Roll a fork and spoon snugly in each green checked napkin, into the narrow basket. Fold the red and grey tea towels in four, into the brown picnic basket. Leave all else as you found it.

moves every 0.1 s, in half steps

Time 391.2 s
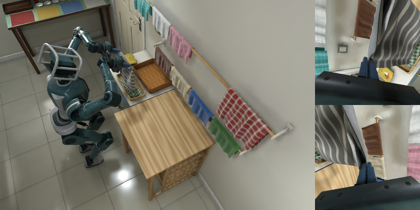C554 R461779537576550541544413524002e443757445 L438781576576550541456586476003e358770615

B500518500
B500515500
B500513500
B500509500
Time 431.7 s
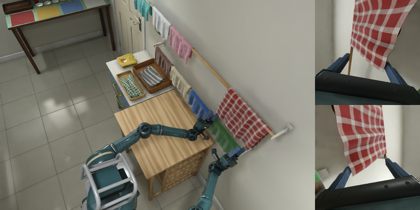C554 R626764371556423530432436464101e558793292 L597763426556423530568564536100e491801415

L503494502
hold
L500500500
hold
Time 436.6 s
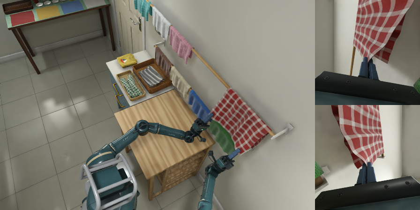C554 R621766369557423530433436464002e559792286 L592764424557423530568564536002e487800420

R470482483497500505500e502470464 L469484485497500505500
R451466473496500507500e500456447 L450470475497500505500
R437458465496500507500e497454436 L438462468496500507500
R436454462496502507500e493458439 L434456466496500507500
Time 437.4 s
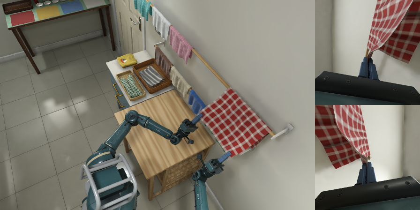C554 R601751358563430534438429467002e557777266 L573751414563430534562572533002e472790432

R465442481498500503500e484468471 L464446482498500503500
R467440482499500506500e483470472 L466444483498500503500
R471438482e481470476 L470444483497500505500
R476438486498500503500e481470480 L475444488
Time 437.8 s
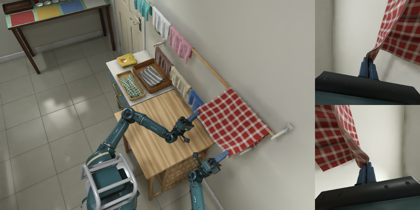C554 R593737353565433535441426468002e553770260 L564738410565433535559574532002e467784433

R482438488498500503500e482472483 L478442490498500503500
R485438489e483474489 L482440492
R489436491501500498500e485476494 L484440491501500498500
R490434494e486478497 L486438492
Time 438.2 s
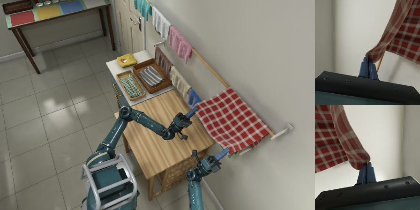C554 R589724351566433535441425469002e549765257 L560725408566434535559575531002e465777432

R491436495502500497500e486478501 L488438493502500497500
R490436494e486478501 L489438496
R491434495502500497500e485478503 L489438496502500497500
R492436493e485480503 L489438496
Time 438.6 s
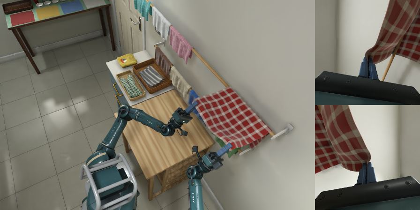C554 R587710350565432534440427468002e546760258 L558712407564432535560573532002e464772429

R491438495502500497500e484480505 L490440494502500497500
R491440495502500497500 L488440493
R491438495502500497500 L487440495502500497500
R490440494502500497500 L487440495503502495500e497474485
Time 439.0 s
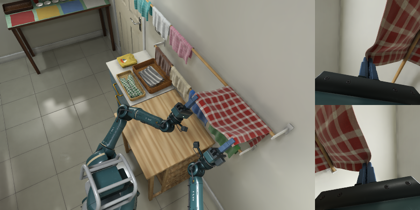C554 R585697349563430533438429467002e543756259 L556699406563430534562571533002e464766426

R490442494503500495500 L488442493e496472482
R490442494503500495500 L488444493502500497500e499474481
R490444494502500497500 L488444493502500497500
R488444493502500497500 L488444493503500495500
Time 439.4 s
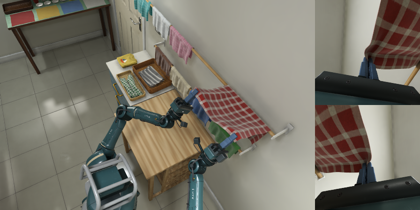C554 R583686348561427532436431466002e540752261 L554688404561428532564569534002e463761422

R488446493502500497500 L485446494503500495500
R488446493503500495500e483482511 L485446494
R486448492e481480510 L484448491502500497500
R484450491500500496500e482482508 L483450490502500497500
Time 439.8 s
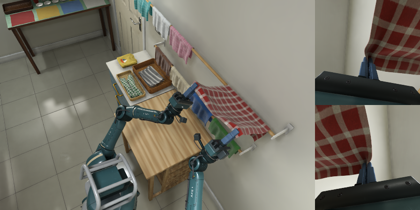C554 R581675346558425531434434465002e537749264 L551676403559425531566567535002e464757418

R483450490 L483452490502500497500
R483452490501500498500 L480452491
R478452490501500498500 L478452490501500498500
R479454488502500497500 L477454487501500498500
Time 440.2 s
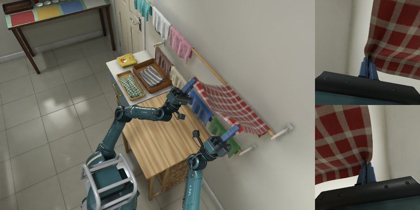C554 R577663344557424531433435464002e533745266 L546665401557424530567565536002e463752414

R480458487 L479456488
R481460489501500498500 L481460489502500497500e492478477
R479460488501500498500 L480462491
R480460491 L480462491
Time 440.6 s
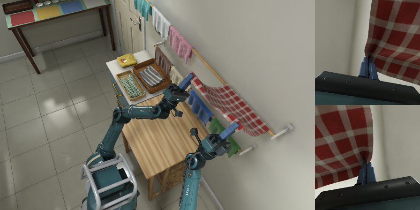C554 R572654341556423530432437464002e530743267 L542656399556422530568563537002e461748409

R481460489501500498500 L481462489
R483462489e476484510 L481462489501500498500
R483462490501500498500 L481462489
R483466490 L483466490
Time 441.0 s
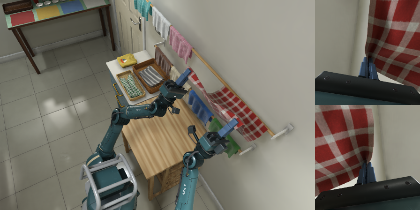C554 R569646339555422530431438463002e525740270 L538648396555422529569562537002e461744404

R486472492 L486470492501500498500
R490478494503500499500 L490478494
R492486498 L492486498
R496494500
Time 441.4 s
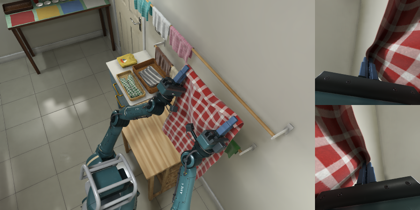C554 R566641338555421529431438463002e522738272 L536643395555421529569562537002e460742400

hold
L501500498
hold
hold
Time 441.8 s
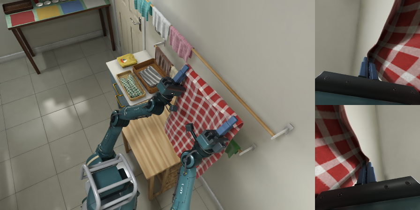C554 R566641338554421529431438463002e522738272 L536643395555421529569562537002e460742400

hold
hold
hold
R504504500497500505500 L503506502497500505500
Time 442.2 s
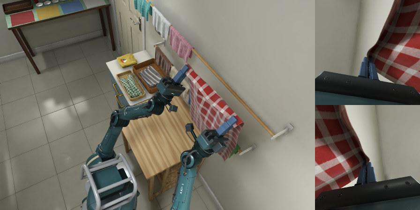C554 R566641338554421529431438463002e522738272 L536643395555421529569562537002e460742400

R510512503494500510500 L510514503494500510500
R516524504493500512500 L516524504493500512500
R522534505493500512500 L522532505493500512500
R530544508492500514500 L529544509492500514500
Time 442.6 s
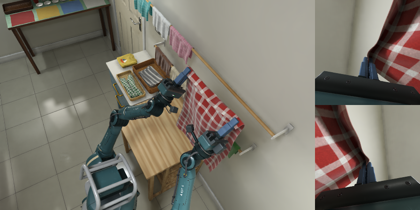C554 R569646339561427532436431466002e523738270 L539647396561427532564569534002e460743401

R531552510492500514500e510506478 L531550510492500514500
R534558510492500514500e513508477 L534556512492500514500
R535560511493500512500e516510479 L537562511493500512500e500512521
R542566512492500514500e521512479 L540566511493500512500
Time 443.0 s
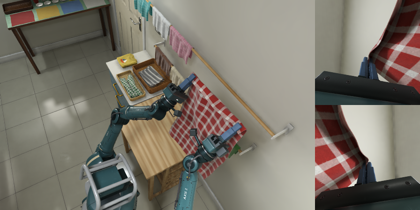C554 R576657341567435536443424470002e526740265 L546659398567435536557576531002e460745406

R540568511492500514500e521514479 L540566511492500514500
R538570510492500514500e520516481 L540568511492500514500
R538568510493500512500e519516483 L538568510492500514500
R536564509495500513500 L536566509492500514500
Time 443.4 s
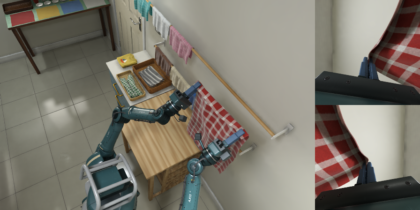C554 R583670343572443539450418473002e530744261 L553672400572443539550582527002e461749410

R535562508494500515500 L533562507492500514500
R531560506492500514500 L531560506492500514500
R529560505491500516500 L528558504492500514500
R528560504491500516500 L528558504491500516500
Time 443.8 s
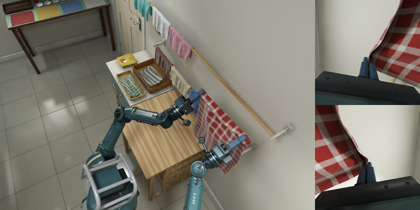C554 R591685345578454542460411478002e534747258 L560687401578454542541589521002e463752412

R528560504491500516500e507508488 L528558504491500516500
R529562502492500514500e505508487 L529560502492500514500
R527562501492500514500 L530562503492500514500
R527562501491500516500 L529562502493500517500e507508504
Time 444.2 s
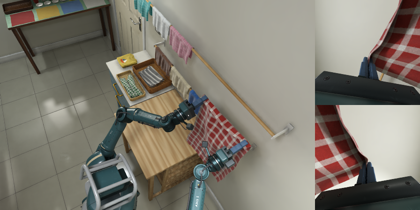C554 R597698345583465544469406484002e535749255 L566700402583465544531594516002e466755414

R527562501491500516500 L527562501493500517500e507506504
R527562501491500516500 L524562502492500514500e509510505
R526564503491500516500 L527564501491500516500
R524560502494500515500 L526560503491500516500
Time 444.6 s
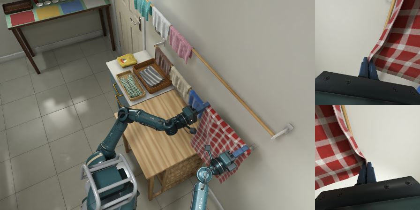C554 R603711346586478546480403490002e538751254 L572713403586477546520597511002e467757415

R522558501494500515500 L523558499491500516500
R522558501491500516500 L521556500492500514500
R521556500491500516500 L520556502492500514500
R521558500492500514500e505506496 L520558502492500514500
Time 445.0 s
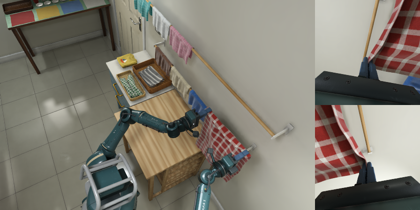C554 R608724346588490547491401495002e540754252 L576725403588489547509599505002e470760415

R520558502493500512500 L521558500492500514500
R518558501494500510500 L520558502493500512500e508510502
R518560501493502512500 L519560504493500512500e508510502
R520562502493500512500 L519562504493500512500
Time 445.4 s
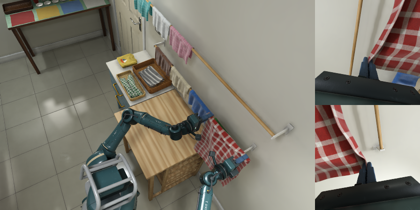C554 R612736346588500547500400500002e542756252 L581738403588500547500600500002e472762416

R520562502493500512500 L520560502493500512500
R518558501493500512500 L519558499493500512500
R515552502493500512500 L516552500494500510500
R511546501493500512500 L513546501493500512500
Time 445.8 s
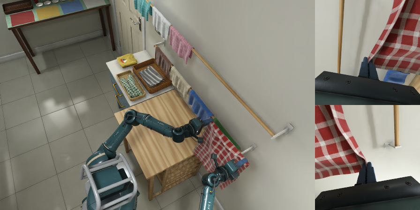C554 R615748347588510547509400505002e544759252 L584750403588510547491600495002e475766416

R511538501493500512500e501500503 L511538501493500512500
R507528499494500510500 L507528499493500512500
R503518499494500510500 L503520499494500510500
L500510500496500507500
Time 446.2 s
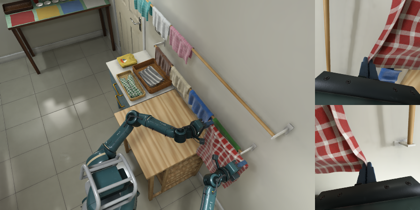C554 R617755347587519546517402509002e545759253 L586757403586520546483598490002e477767416

L500502500
R500500500
hold
hold
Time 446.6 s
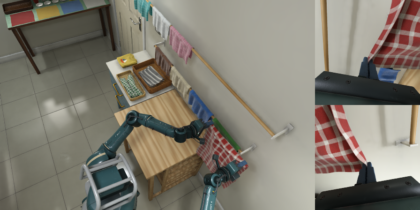C554 R617755347586520546518402510002e545759253 L586757403586521546482598490002e477767416

hold
B500503500
B500506500
B500510500
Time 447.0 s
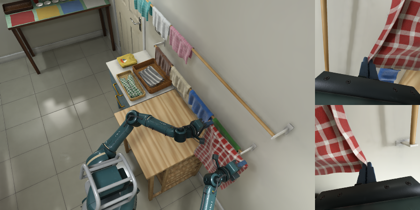C554 R617755347586520546518402510002e544759254 L586757404586521546482598490002e477767417

B500512500
B500516500
B500519500
B500522500
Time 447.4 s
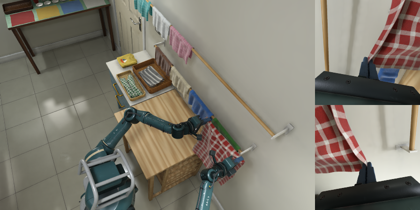C554 R614755353586520546518402510002e541759259 L582757410586521546482598490002e474767422

B500524500
B500526500
B500528500
B500531500
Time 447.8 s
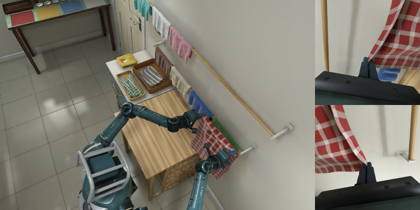C554 R608755363586520546518402510002e536759269 L577757419586521546482598490002e468767432

B500534500
B500535500
B500537500
B500537500
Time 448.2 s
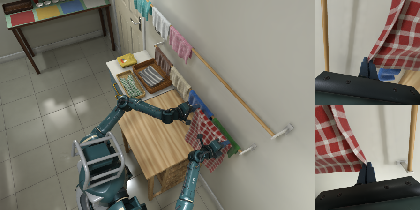C554 R601755376586520546518402510002e528759282 L570757432586521546482598490002e461767445

B500539500
B500540500
B500540500
B500540499
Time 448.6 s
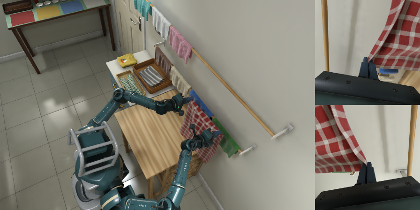C554 R593755390586520546518402510002e520759297 L562757447586521546482598490002e453767459

B500541499
B500541500
B500540500
B500539500
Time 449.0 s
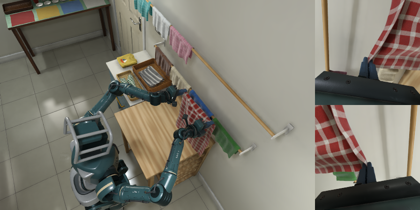C554 R584755405586520546518402510002e512759311 L553757462586521546482598490002e445767474

B500538500
B500536500
B500534500
B500533500
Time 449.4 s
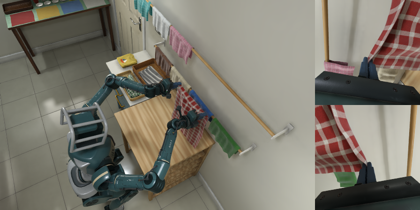C554 R577755419586520546518402510002e504759325 L546757475586521546482598490002e437767488

B500531500
B500529500
B500527500
B500524500
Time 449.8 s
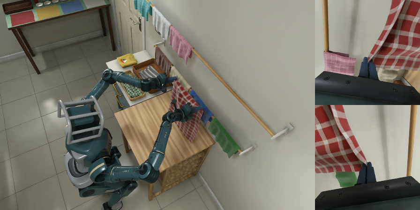C554 R571755430586520546518402510002e498759336 L540757486586521546482598490002e431767499

B500521500
B500519500
B500516500
B500512500
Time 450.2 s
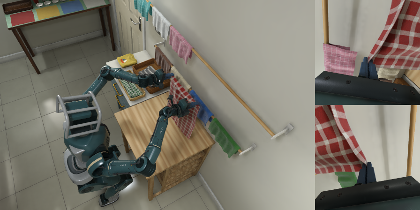C554 R567755437586520546518402510002e494759343 L536757494586521546482598490002e427767506

B500509500
B500506500
hold
hold
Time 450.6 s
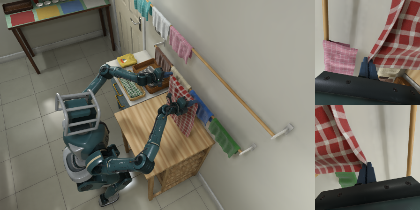C554 R565755440586520546518402510002e493759346 L534757496586521546482598490002e426767509

hold
E500501
E496512
E488536
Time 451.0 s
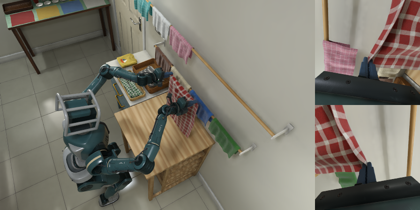C554 R566755439586520546518402510002e493759346 L534757496586521546482598490002e426767509

E480560
E477570
E481558
hold
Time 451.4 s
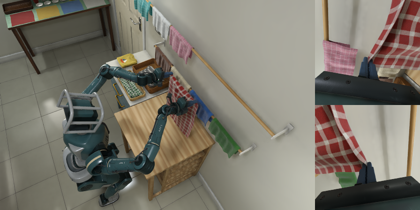C554 R566755439586520546518402510002e493759346 L534757496586521546482598490002e426767509

hold
hold
hold
hold
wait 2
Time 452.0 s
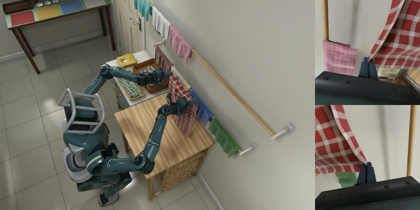C554 R566755439586520546518402510002e493759346 L534757496586521546482598490002e426767509

R498508499498500504500 L498508499498500504500
R494516498497500507500 L494516498497500507500
R493524495496500509500 L491524496496500509500
R491530492496500509500 L489530495496500509500
